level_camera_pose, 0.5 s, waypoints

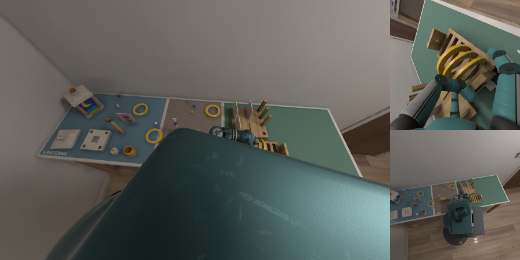R 318 641 254, 76 65 -7, -64 76 6, 106, tips 0 29 104, 68 39 153, -67 39 154. Base. Head -72 61. Camera 740, 0 88 48, 100 0 0
R580660314576565493436576506106t500500500i500500500m500500500 B500500500 E500500

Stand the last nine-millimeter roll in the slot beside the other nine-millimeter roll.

R578654314576565493436576506105i499499500m500500499
